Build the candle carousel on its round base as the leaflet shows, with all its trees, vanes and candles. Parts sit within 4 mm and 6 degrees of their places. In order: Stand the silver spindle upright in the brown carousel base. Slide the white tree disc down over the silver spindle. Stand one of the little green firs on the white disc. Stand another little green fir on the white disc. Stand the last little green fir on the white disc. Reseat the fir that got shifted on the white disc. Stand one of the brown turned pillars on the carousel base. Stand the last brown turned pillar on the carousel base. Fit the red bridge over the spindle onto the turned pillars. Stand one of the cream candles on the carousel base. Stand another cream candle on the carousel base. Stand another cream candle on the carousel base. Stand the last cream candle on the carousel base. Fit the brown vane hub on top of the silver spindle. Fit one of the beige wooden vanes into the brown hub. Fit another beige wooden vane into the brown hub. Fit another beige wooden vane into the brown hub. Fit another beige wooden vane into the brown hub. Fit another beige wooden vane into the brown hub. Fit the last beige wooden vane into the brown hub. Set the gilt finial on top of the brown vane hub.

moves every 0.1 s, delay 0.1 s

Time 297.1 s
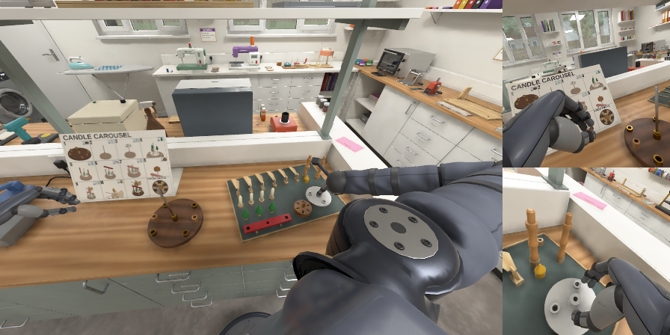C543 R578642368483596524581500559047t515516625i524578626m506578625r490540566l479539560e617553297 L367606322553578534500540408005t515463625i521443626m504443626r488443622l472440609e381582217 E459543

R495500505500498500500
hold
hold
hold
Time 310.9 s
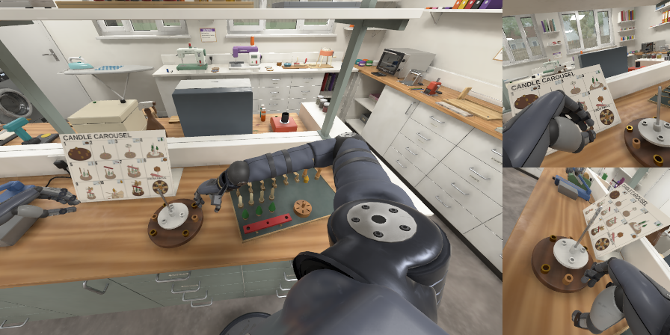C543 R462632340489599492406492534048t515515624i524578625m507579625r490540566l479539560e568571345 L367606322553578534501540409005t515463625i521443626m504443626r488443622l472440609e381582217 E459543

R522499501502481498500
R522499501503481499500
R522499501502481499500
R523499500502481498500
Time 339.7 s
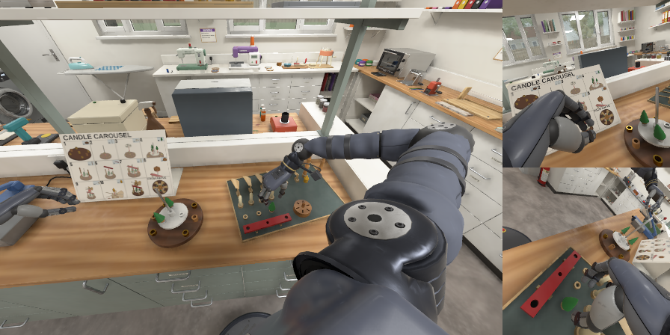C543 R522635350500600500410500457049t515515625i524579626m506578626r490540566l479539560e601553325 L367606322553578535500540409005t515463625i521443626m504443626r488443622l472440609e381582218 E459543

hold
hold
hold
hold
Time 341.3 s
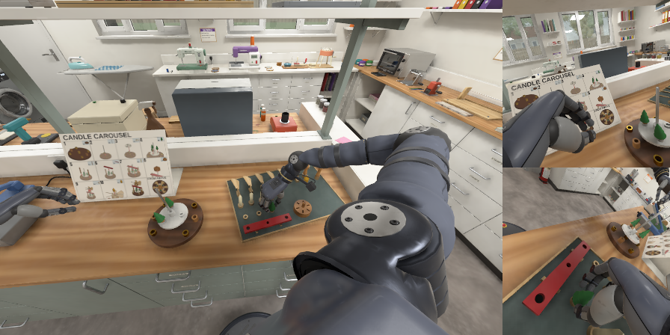C543 R521648351500600500410500456025t515526625i524567626m506566626r490540566l479539560e597558329 L367606322553578534501540409005t515463625i521443626m504443626r488443622l472440609e381582217 E459543

Rt500500499i500494500m500494500
Ri500494500m500494500
Ri500494499m500494499
Rm500499499
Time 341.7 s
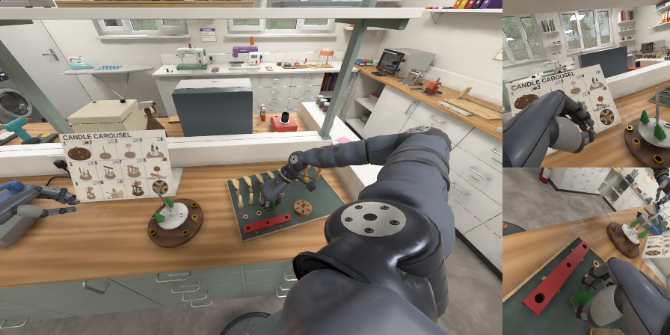C543 R521648351500600500410500456019t515525625i524560626m506559626r490540566l479539560e597558329 L367606322553578534501540408005t515463625i521443626m504443626r488443622l472440609e381582217 E459543

Rt501507498i499498499m500498498r500500499l500500499
Rt501513497i499498499m500497498r500500497l500500498
Rt501511498l501500497
R500498500t500507499r500500497
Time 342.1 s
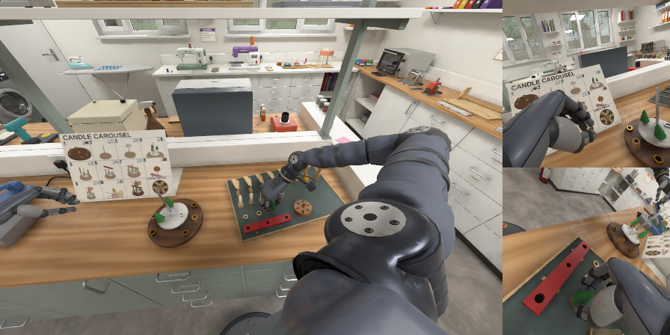C543 R521648351500600500410500456017t515527624i524559625m506559625r490540564l479539558e597558329 L367606322553578534501540408005t515463625i521443626m504443626r488443622l472440609e381582217 E459543

R500495500r500500497l501500497
R500490500r500500497
R500484500
R500480500r500501498l500501499
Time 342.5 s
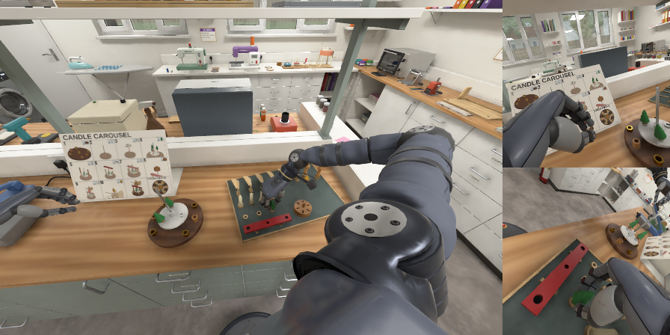C543 R521645351500600500410500456016t515527624i524559625m506559625r490540561l479539555e598557328 L367606322553578534501540408005t515463625i521443626m504443626r488443622l472440609e381582217 E459543

R500481500
R500488500
Rt501506499r499501499l500501499
hold
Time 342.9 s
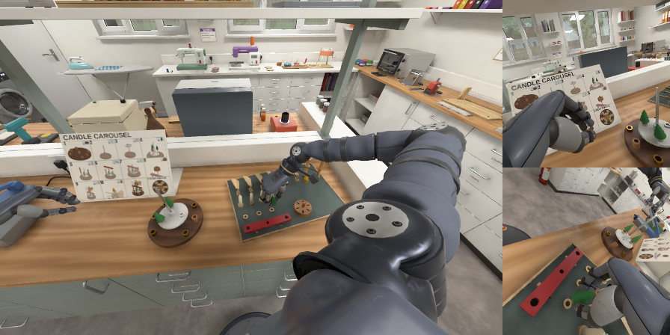C543 R521638351500600500410500456016t515527624i524559625m506559625r490540560l479540554e600555326 L367606322553578534501540409005t515463625i521443626m504443626r488443622l472440609e381582217 E459543

hold
hold
R493497498500505500500
R484494497500510500500
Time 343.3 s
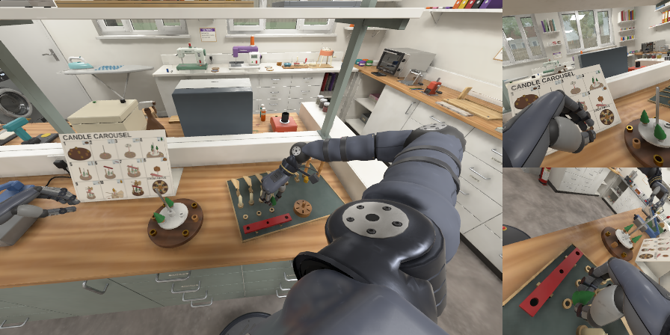C543 R521638351500600500410500457016t515527624i524559625m506559625r490541559l479541553e600555326 L367606322553578534500540408005t515463625i521443626m504443626r488443622l472440609e381582217 E459543

R476494496501514500500
R471496496501517500500
R468496495501518500500
R468496495501519500500
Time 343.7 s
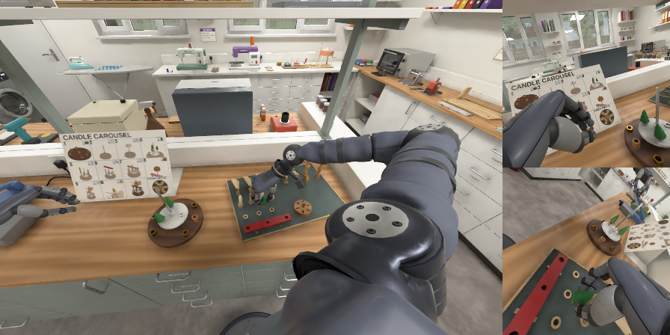C543 R510636349501600501402501478016t515528624i524559625m506559625r490541559l479541553e599555327 L367606322553578534500540408005t515463625i521443626m504443626r488443622l472440609e381582217 E459543

R468496495500519500500
R468496495500519500500
R468496495501519500500e484506515
R469496496501519500500
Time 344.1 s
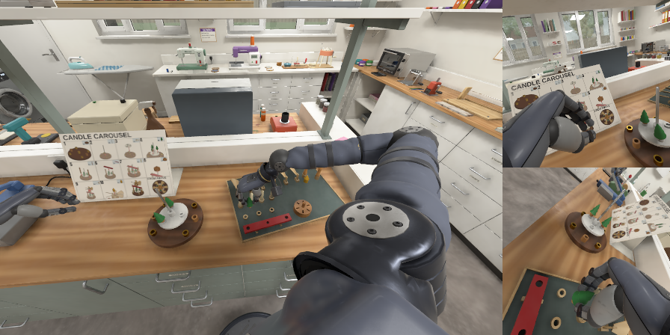C543 R496635347501600501400501506016t515528624i524559625m506559625r490541559l479541553e594559332 L367606322553578534500540408005t515463625i521443626m504443626r488443622l472440609e381582217 E459543

R468495496501519500500
R468497495501519500500
R468496496501520501500
R468495496501520501500
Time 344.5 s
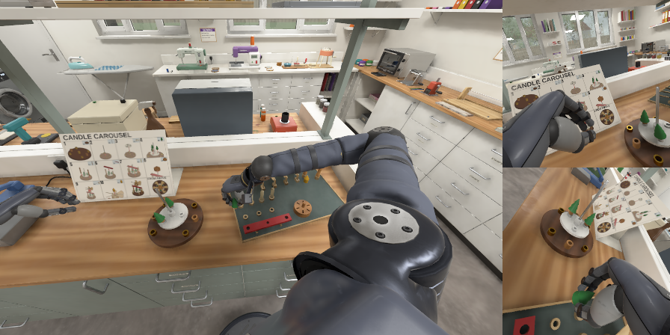C543 R482633345502600502406501533016t515528624i524559625m506559625r490541559l479541553e584563339 L367606322553578534501540408005t515463625i521443626m504443626r488443622l472440609e381582217 E459543

R468496496501519500500
R468496495501519500500t500506499r500501499
R468496495501519500500
R468496495500519500500
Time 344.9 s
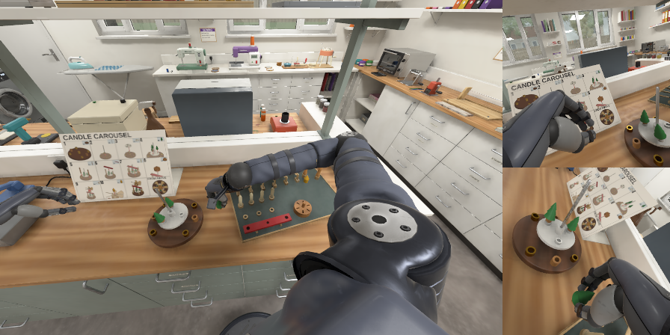C543 R468631343502600503419500558016t515528624i524559625m506559625r490541559l479541553e568571345 L367606322553578534500540408005t515463625i521443626m504443626r488443622l472440609e381582217 E459543

R468496496501519500500
R468496495501519500500
R469496495501518500500
R469496495501518500500
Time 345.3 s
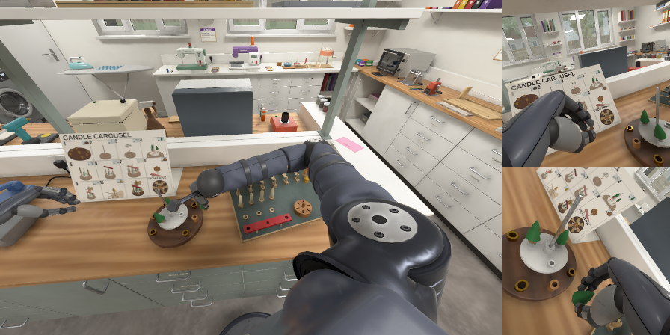C543 R454630341502600502439499579016t515528624i524559625m506559625r490542558l479541553e548578348 L367606322553578534500540408005t515463625i521443626m504443626r488443622l472440609e381582217 E459543

R468496495501519500500
R468497495501519500500e450505493
R470498496501518500500
R473500497501517500500
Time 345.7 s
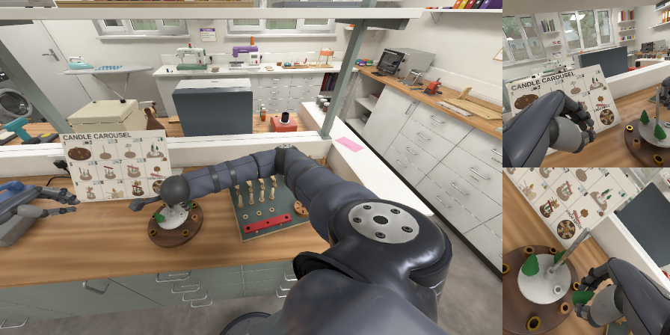C543 R441628339503600503463498593016t515528624i524559625m506559625r490542558l479541553e526582346 L367606322553578534501540408005t515463625i521443626m504443626r488443622l472440609e381582217 E459543

R481506497501512500500
R490512498500505500500
R497510499500501500500
R500503500
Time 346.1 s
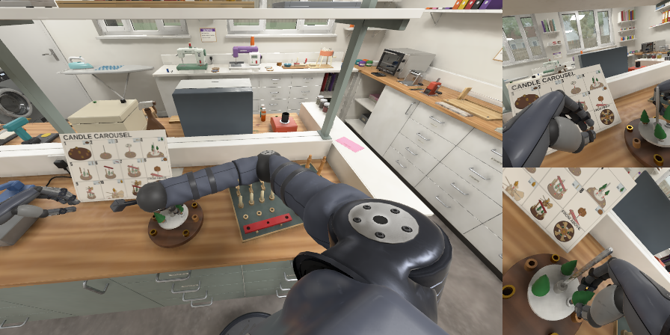C543 R434631338504600503477498597016t515528624i524559625m506559625r490542558l479541553e514585342 L367606322553578534501540409005t515463625i521443626m504443626r488443622l472440609e381582217 E459543

hold
hold
hold
R499500499503501496500
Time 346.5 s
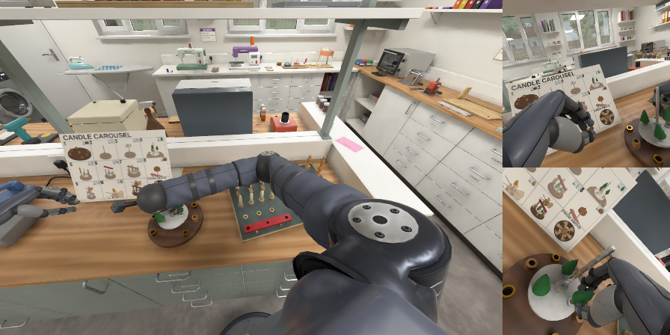C543 R433632338503600503477498597016t515528624i524559625m506559625r490542558l479541553e513585342 L367606322553578534501540408005t515463625i521443626m504443626r488443622l472440609e381582217 E459543

R498501499505501493500
R498503499
R499505499501500498500
R501506500
